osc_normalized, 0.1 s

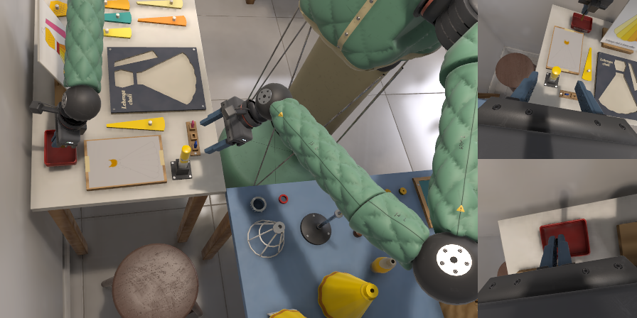R 875 -239 74, 38 -18 -91, -44 -90 0, 5. L 575 24 226, 57 -31 -76, -48 -88 0, 71. Camera 986 332 1171, -41 -20 -89, -76 61 22

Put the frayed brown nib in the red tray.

[-0.007, 0.007, -0.048, 0.000, 0.000, 0.000, 1.00, 0.000, 0.000, 0.000, 0.000, 0.000, 0.000, -0.28]
